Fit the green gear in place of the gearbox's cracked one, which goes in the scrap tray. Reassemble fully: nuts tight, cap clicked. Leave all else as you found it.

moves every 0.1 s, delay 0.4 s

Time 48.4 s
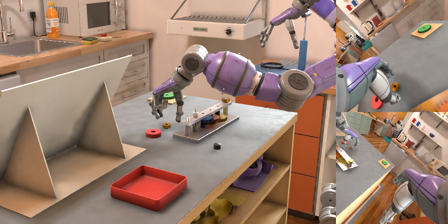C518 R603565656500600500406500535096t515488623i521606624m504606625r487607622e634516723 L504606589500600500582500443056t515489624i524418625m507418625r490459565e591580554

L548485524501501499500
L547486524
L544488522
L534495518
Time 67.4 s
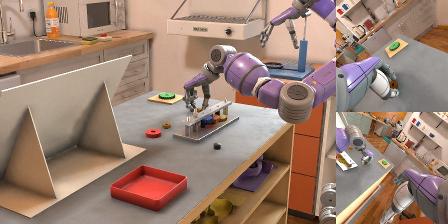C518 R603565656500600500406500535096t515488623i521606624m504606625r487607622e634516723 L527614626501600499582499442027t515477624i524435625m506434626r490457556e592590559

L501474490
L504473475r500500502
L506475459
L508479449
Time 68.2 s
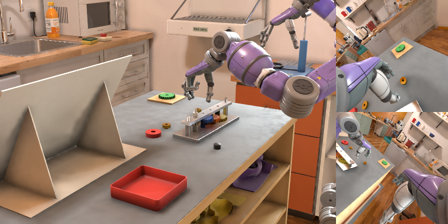C518 R603565656500600500406500535096t515488623i521606624m504606625r487607622e634516723 L529600613501600499582499443052t515487625i524420626m506420625r490460566e596582548

L504503473500500500500
L502506486
L500505496
L500503500
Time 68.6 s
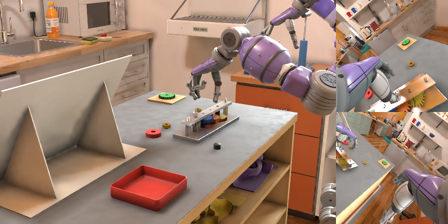C518 R603565656500600500406500535096t515488623i521606624m504606625r487607622e634516723 L532594590500600500581500442052t515487625i524420626m506420625r490460566e607575535

L500502500
L500501500
hold
hold
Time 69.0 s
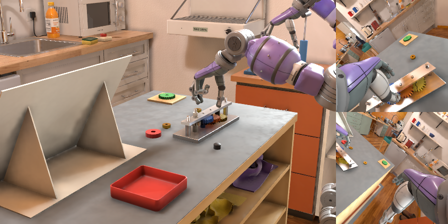C518 R603565656500600500406500535096t515488623i521606624m504606625r487607622e634516723 L533597585500600500581500442052t515487625i524420626m506420625r490460566e610573532

L498507500t500495500i500505500m500505500
L497513500e503500498
L498514500t500495500i500505500m500505500
L499509500t500495500i500506500m500505500
L500506500i500506500m500504500
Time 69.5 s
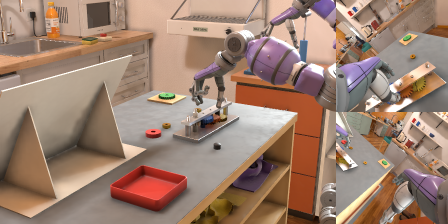C518 R603565656500600500406500535096t515488623i521606624m504606625r487607622e634516723 L533597585500600500581500442052t515487625i524420626m506420625r490460566e611573532

L500504500t500496500i500506500m500505500
Lt500495500i500506500m500504500
Lt500495500i500506500m500504500
Lt500495500i500506500m500504500
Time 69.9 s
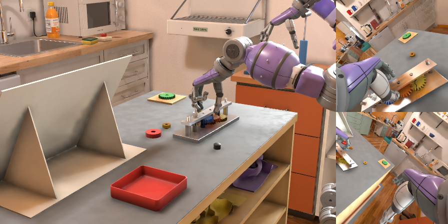C518 R603565656500600500406500535096t515488623i521606624m504606625r487607622e634516723 L532602585500600500581500442039t515481625i524427626m506427625r490460566e611573532

Lt500500499i500501500m500504501
Lm500504500
Lt500497499i499504499m501500500
Lt501486498i499508498m500503498r500500499
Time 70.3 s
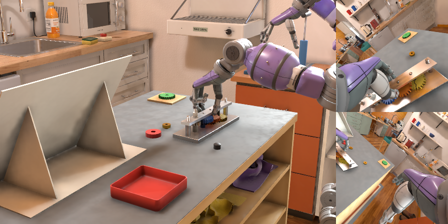C518 R603565656500600500406500535096t515488623i521606624m504606625r487607622e634516723 L532603585500600500581500442029t515476625i524434626m506432625r490460566e611573532

Lt502477495i498512497m500507497r500500497
Lt503471491i498515495m499511495
L500498500t503473491r500500497
L500496500i498516495m499512495r500500497
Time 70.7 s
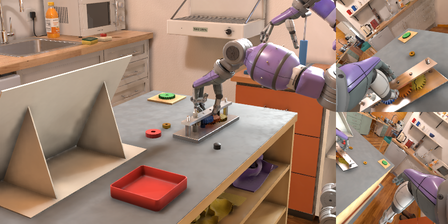C518 R603565656500600500406500535096t515488623i521606624m504606625r487607622e634516723 L532603585500600500581500442028t515477624i524435626m506434626r490460566e611573532

L500491500
L500486500r500500497
L500480500
L498477502r500499497
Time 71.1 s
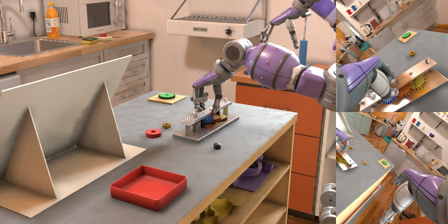C518 R603565656500600500406500535096t515488623i521606624m504606625r487607622e634516723 L532603585500600500581500442024t515474624i524435626m506434625r490460563e611573532

L489483513
L478491525
L470502535r500499498
L467511538
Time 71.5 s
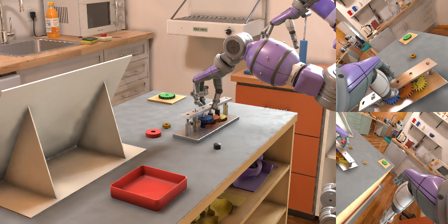C518 R603565656500600500406500535096t515488623i521606624m504606625r487607622e634516723 L532596585500600500581500442024t515474624i524435626m506435625r490459559e609573533

L470524534
L476534527
L486535516
L495529507
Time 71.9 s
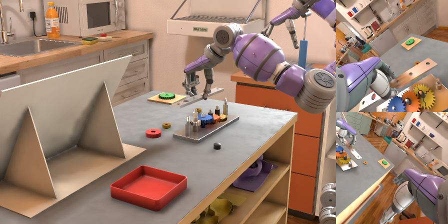C518 R603565656500600500406500535096t515488623i521606624m504606625r487607622e634516723 L522594596501600500581499442024t515474624i524435626m506435625r490458557e595579548

L499520501
L500511500
L500505500
L500502500
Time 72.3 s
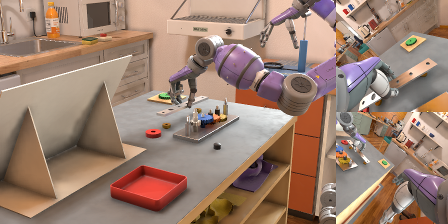C518 R603565656500600500406500535096t515488623i521606624m504606625r487607622e634516723 L514607606501600500581499442024t515474624i524435626m506435625r490458556e592585556

L500501500
hold
hold
L500501500t501486497i499508498m500506498
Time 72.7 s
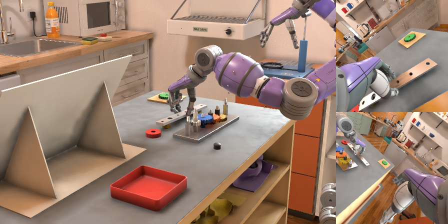C518 R603565656500600500406500535096t515488623i521606624m504606625r487607622e634516723 L514611606500600500581500442024t515474624i524435626m506435625r490458556e593586555

Lt501500500i500501500m500501500
Lt500501500i500499500m500499500
L500500500t500501500i500498500m500498500
Lt500501500i500498500m500498500
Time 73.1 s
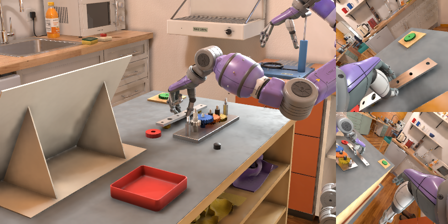C518 R603565656500600500406500535096t515488623i521606624m504606625r487607622e634516723 L513612606500600500581500442025t515474624i525435626m506434625r490458556e593587555

Lt500502500i500497500m500497500
L500499500t500507499i499491499m500492500r500501504
L500497500t500511499i499486499m500487500r500502506
L500495500t500515500i499483499m500483500r500502506
L501492500t500516500i500483500m500482500r500501506
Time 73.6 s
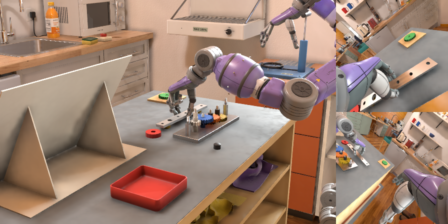C518 R603565656500600500406500535096t515488623i521606624m504606625r487607622e634516723 L513612606500600500581500442030t515477625i525433626m506432625r490458556e593587555

L501485499t500517500i500483500m500482500
L502479496500501500500m500489500r500500503
L507474487t500506500
L512472476500502500500
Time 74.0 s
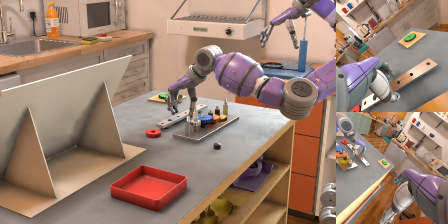C518 R603565656500600500406500535096t515488623i521606624m504606625r487607622e634516723 L514611606500600500581500442059t515490624i524416625m506416625r490460562e592586556

L517479466500503500500e516486473
L521491461
L522497458500502500500
L520500462500503500500
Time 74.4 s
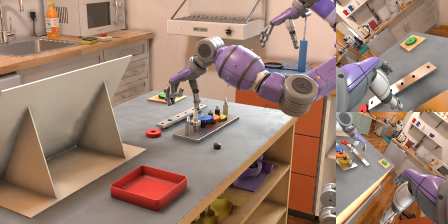C518 R603565656500600500406500535096t515488623i521606624m504606625r487607622e634516723 L516601602500600500581500441087t515504624i524402625m506402625r490460566e593582552

L515504471
L509508482500501499500
L504508491
L501506497
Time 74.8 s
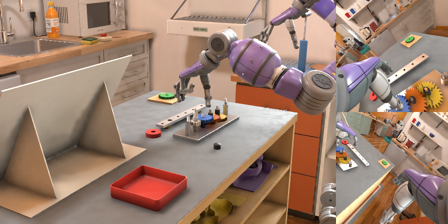C518 R603565656500600500406500535096t515488623i521606624m504606625r487607622e634516723 L524597586499600500578500438087t515504624i524402625m506402625r490460566e605576538

hold
L500502500
hold
hold
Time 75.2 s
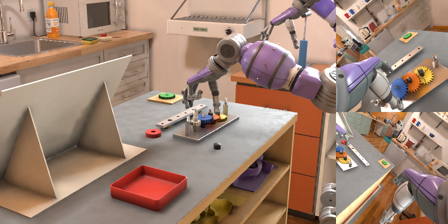C518 R603565656500600500406500535096t515488623i521606624m504606625r487607622e634516723 L528599579500600500577500437087t515504624i524402625m506402625r490460566e609575534

hold
L500506501501504500500t500495500i500505500m500505500
L499513501501507500500
L499514501500505500500i500505500m500505500
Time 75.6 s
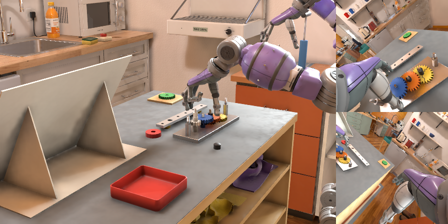C518 R603565656500600500406500535096t515488623i521606624m504606625r487607622e634516723 L528600579500600500577500437087t515504624i524402625m506402625r490460566e609575534

L500510501t500496500i500505500m500505500
L501506500t500496500i500505500m500505500
L500504500t500496500i500505500m500505500
Lt500496500i500505500m500505500
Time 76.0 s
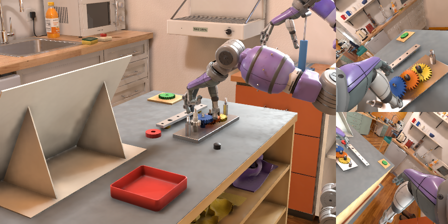C518 R603565656500600500406500535096t515488623i521606624m504606625r487607622e634516723 L527604579500600500573500432077t515499624i524407625m506407625r490460566e609576534

L500500500t500496500i500505500m500505500
Lt500496500i500505500m500505500
Lt500501500i500505500m500505500
Lt500501500i500505500m500505500
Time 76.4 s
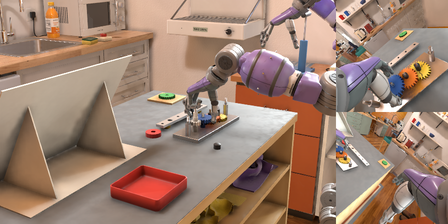C518 R603565656500600500406500535096t515488623i521606624m504606625r487607622e634516723 L527606579500600500573500432067t515495624i524414625m506413625r490460566e609577534

Li500501500m500505500
Li500499500m500505500
Lt500495500i500502500m500501499
Lt501489500i500505500m500503499r500499498
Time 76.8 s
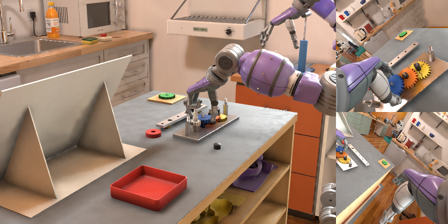C518 R603565656500600500406500535096t515488623i521606624m504606625r487607622e634516723 L527606579500600500573500432061t515495624i524419625m506419626r490460566e609577534

Lt501484499i499508499m500506498r500500497
Lm500507498r500500497
L500497500t500485499i499509499m500509498r500500497
L500494500t500485499r500500497
L500489500r500500497
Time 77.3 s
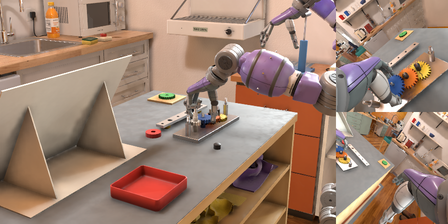C518 R603565656500600500406500535096t515488623i521606624m504606625r487607622e634516723 L527606579500600500573500432058t515493624i524420626m506420625r490460565e609577534

L500483500i499508499r500499497
L500475500
L499470498r500499497
L497465490500499500500
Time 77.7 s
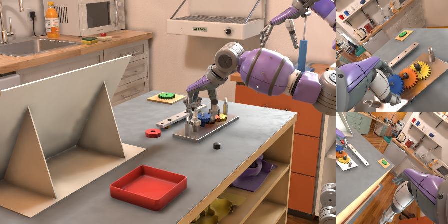C518 R603565656500600500406500535096t515488623i521606624m504606625r487607622e634516723 L527604579500600500573500432057t515493624i524421625m506421625r490460561e609576534

L495464479500497500500
L492476465500497500500r500499499
L488488453500497500500
L486497447500496500500
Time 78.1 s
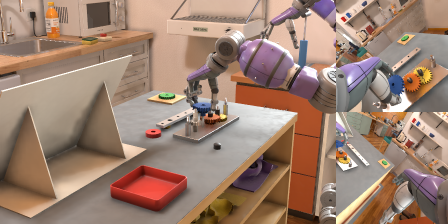C518 R603565656500600500406500535096t515488623i521606624m504606625r487607622e634516723 L527593578500600500573500432057t515493624i524421625m506421625r490458557e605574536

L486502448500496500500
L488515454499497500500
L490529461499497500500
L493541473499496500500
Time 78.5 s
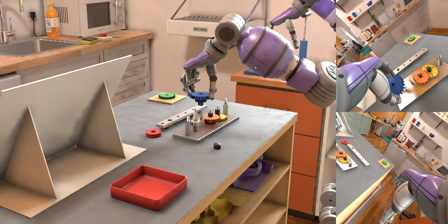C518 R603565656500600500406500535096t515488623i521606624m504606625r487607622e634516723 L523584562500600501576501435057t515493624i524421625m506421625r490458556e603570537

L496546486499496501500e511511492
L498540494499497501500
L500530498500498500500
L500517500500499500500
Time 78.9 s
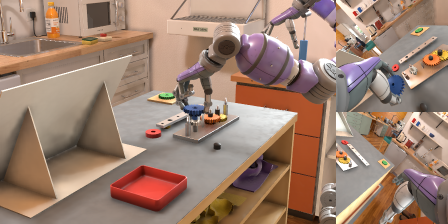C518 R603565656500600500406500535096t515488623i521606624m504606625r487607622e634516723 L518592543500600501580501439057t515493624i524421625m506421625r490457556e602571538

L499508500
hold
hold
hold
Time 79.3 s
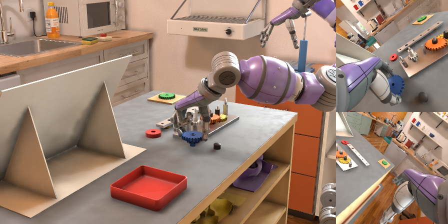C518 R603565656500600500406500535096t515488623i521606624m504606625r487607622e634516723 L517608541500600501582500442056t515493624i524421625m506421625r490457556e606575536

L500501500t500492500i499504500m500504500
Lt499500500i500501500m500501500
Lt500501500i500499500m500499500
Lt500501500i500498500m500498500
Lt500501500i500497500m500497500
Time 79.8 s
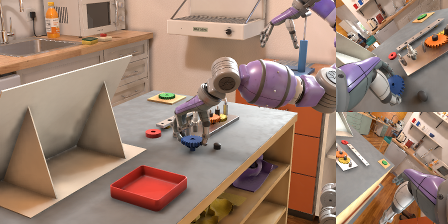C518 R603565656500600500406500535096t515488623i521606624m504606625r487607622e634516723 L517609541500600501582501443057t515493624i524421625m506421625r490457556e606575536

Lt500502500i500497500m500497500
L500499500t500507500i500489500m500489500r500501504
L500497500t500512500i500485500m500485500r500501505
L501493500t500509500r500501505
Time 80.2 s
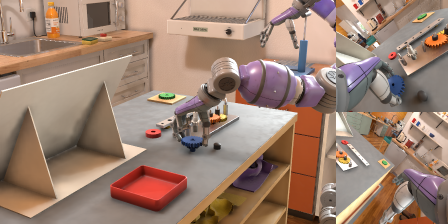C518 R603565656500600500406500535096t515488623i521606624m504606625r487607622e634516723 L517610541500600501582501443061t515495624i524419625m506419625r490457556e606575536

L501489500t501503500r500501505
L500481501500501500500t501498500r500501505
L501474504
L504466512500502500500
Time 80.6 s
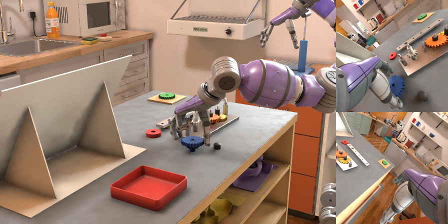C518 R603565656500600500406500535096t515488623i521606624m504606625r487607622e634516723 L517608541500600501582501443087t514506624i524404626m506405625r490459561e606575536

L508463521500503500500r500500501
L512473534500503500500
L516488544500503500500
L517498549500504500500
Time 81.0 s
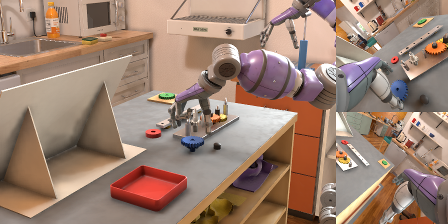C518 R603565656500600500406500535096t515488623i521606624m504606625r487607622e634516723 L518597543500600501581501441086t515504624i524403625m506403625r490460565e604572537

L517500549500504499500e508498494
L517500550501504499500e504499497
L517502549501503500500
L516510545501503500500
